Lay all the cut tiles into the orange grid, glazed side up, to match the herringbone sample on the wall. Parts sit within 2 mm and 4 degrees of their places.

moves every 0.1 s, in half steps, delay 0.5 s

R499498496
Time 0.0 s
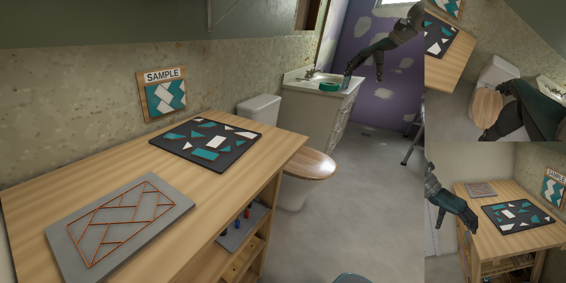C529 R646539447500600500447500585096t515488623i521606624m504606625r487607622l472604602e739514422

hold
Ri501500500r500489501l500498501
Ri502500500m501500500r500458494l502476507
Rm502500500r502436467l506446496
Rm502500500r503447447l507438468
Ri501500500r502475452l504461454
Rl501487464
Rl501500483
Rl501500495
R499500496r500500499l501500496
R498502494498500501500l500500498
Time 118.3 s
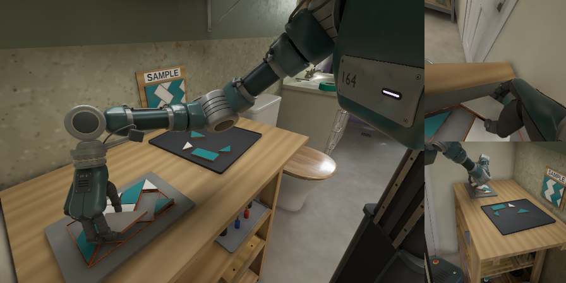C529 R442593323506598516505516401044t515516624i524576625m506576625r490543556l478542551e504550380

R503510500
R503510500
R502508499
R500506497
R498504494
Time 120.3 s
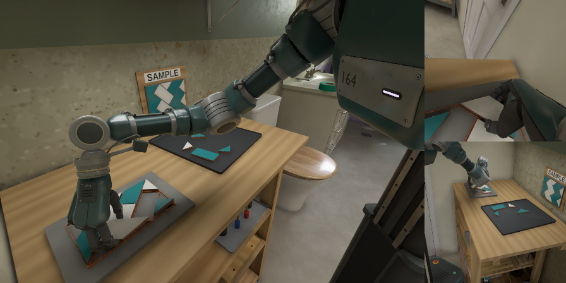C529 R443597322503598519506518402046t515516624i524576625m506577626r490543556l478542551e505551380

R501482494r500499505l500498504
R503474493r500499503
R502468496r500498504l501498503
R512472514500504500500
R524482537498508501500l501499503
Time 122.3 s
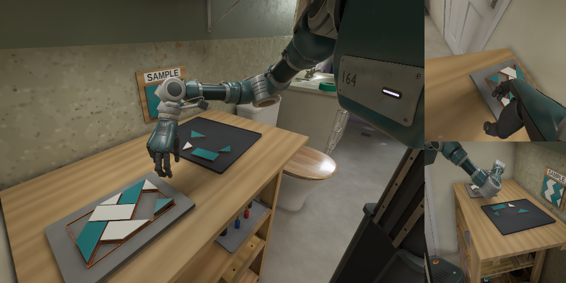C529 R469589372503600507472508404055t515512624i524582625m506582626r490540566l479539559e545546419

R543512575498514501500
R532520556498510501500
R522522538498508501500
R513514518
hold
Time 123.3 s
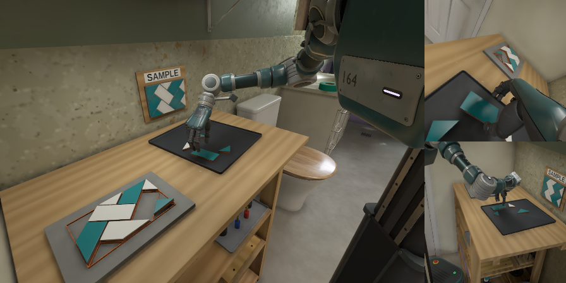C529 R488593410500600500450500413055t515512624i524582625m506582626r490540566l479539559e577531428

R504540492
R502528496
R502518499
R502510499
hold
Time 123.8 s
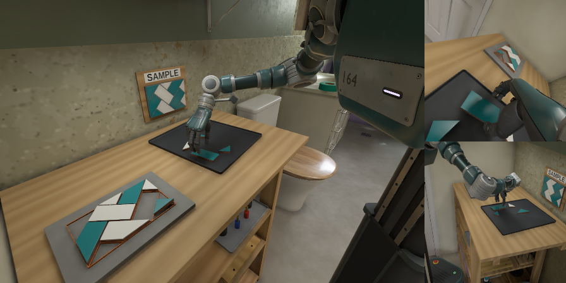C529 R488596409500600500450500413055t515512624i524582625m506582626r490540566l479539559e577532428

hold
hold
R503500498t500505500i500495500m500495500
hold
Rt500505500i500495500m501495500
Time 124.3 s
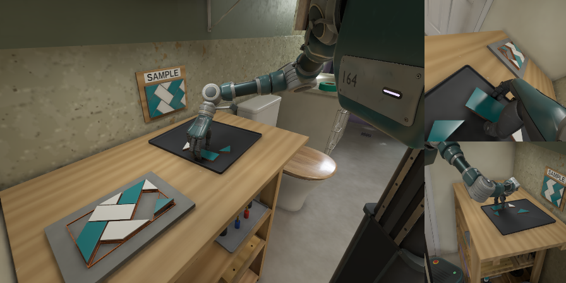C529 R489602409500600500450500413055t515512624i524582625m506582626r490540566l479539559e577535426

R500500497t500504500i500495500m501495500
Rt500499500i500495500m500499500
Rt501503500i499499500m500498499
Rt501509499i499498500m500497499r500500498l500500498
R502498499t501514498i499497499m500495498r500500497l501500497
R502492499
R500484497t501513498i500494499m500494499r500500497l501501497
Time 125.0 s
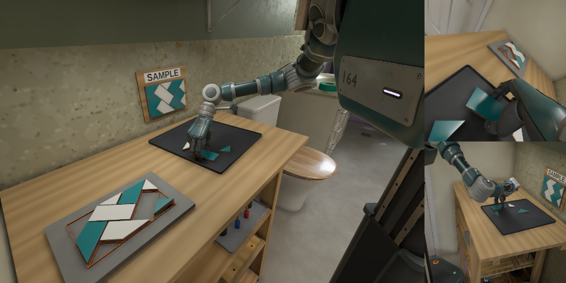C529 R489602408500600500450500413046t515515624i524576625m507577626r490540566l479539559e577535426

R500474497r500500497
R501468494t500512499l500500498
R493460483500506503500m499493499r500500497l500500498
R484456467498514504500
R473460448498524504500t501512498r500501497l500501498
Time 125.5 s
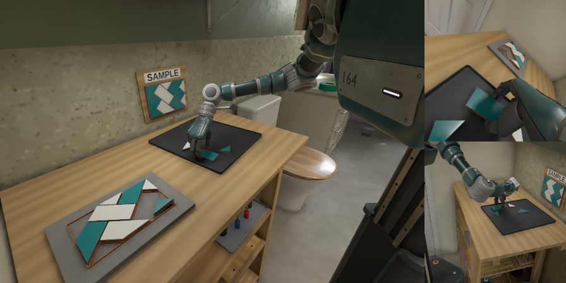C529 R489601409500600500450500413044t515517624i524577625m506577625r490540563l479539557e577535426

R466472431495530503500
R459484421496534505500
R458494419496536505500r499501498l500501498
R457498418496538508500
R459500417496538508500
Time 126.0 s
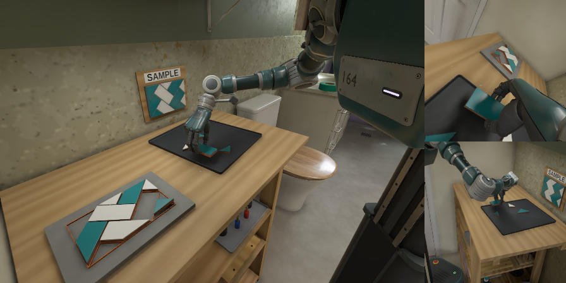C529 R486592404499600500445499417044t515517625i524576625m506576626r490540559l479540553e578533428

R459500417496536508500r500502499e481576442
R459500417497536507500
R459500414499538508500
R458500415499538508500
R459502417499538508500
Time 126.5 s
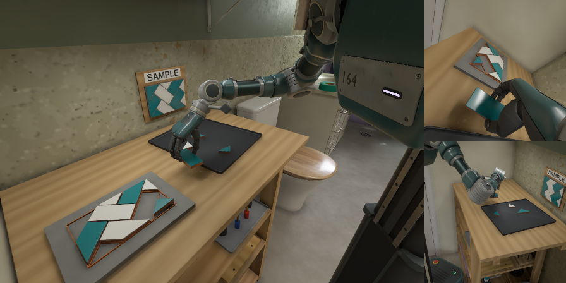C529 R475590384493600497422493438044t515517624i524576625m506576626r490542556l478541551e575539424

R460502418501536509500
R464504425503532508500
R469508434502528506500
R476512451501522504500
R486516466501516504500
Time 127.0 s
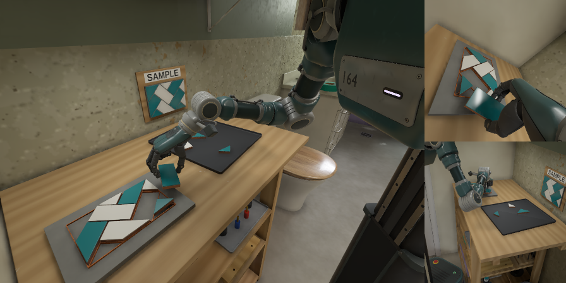C529 R464590363486599498406486468044t515517624i524576625m506576626r490543556l478542551e569561404

R493510483
hold
hold
R502498499
hold
